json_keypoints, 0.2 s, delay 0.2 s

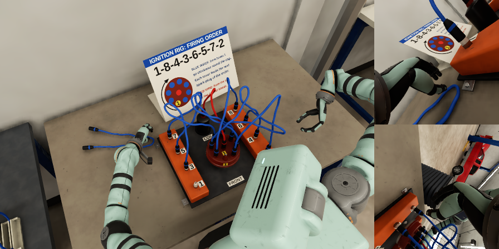R 363 -423 158, 21 81 -54, -98 14 -16, 23, tips 13 22 105, 20 57 105, 5 57 105. L 664 110 41, 39 -32 -87, -66 56 -50, 22, tips 13 -22 105, 20 -57 105, 5 -57 105. Base. Camera 3 212 1052, 52 -22 -83, -43 -90 -3
{"right": {"points": [338.2, -520.9, 223.2, 383.6, -426.2, 161.4, 342.0, -420.1, 154.8], "thumb": [13.2, 21.6, 104.9], "index": [19.9, 56.9, 105.2], "middle": [5.2, 56.6, 105.4]}, "left": {"points": [617.4, 148.1, 145.4, 649.9, 121.9, 30.9, 677.7, 98.2, 52.0], "thumb": [13.0, -22.2, 104.9], "index": [19.8, -57.0, 105.4], "middle": [5.4, -57.1, 105.4]}, "base": [0.0, 0.0, 0.000]}

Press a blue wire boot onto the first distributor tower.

{"right": {"points": [337.9, -520.6, 223.6, 383.4, -426.0, 161.6, 341.9, -419.9, 155.0], "thumb": [13.3, 21.0, 104.6], "index": [20.3, 57.2, 105.7], "middle": [5.2, 56.5, 105.4]}, "left": {"points": [609.2, 154.3, 124.2, 641.9, 128.4, 9.7, 669.8, 104.8, 30.8], "thumb": [13.1, -22.2, 104.9], "index": [20.0, -56.7, 105.9], "middle": [5.3, -57.2, 105.2]}, "base": [0.0, -0.1, 0.000]}
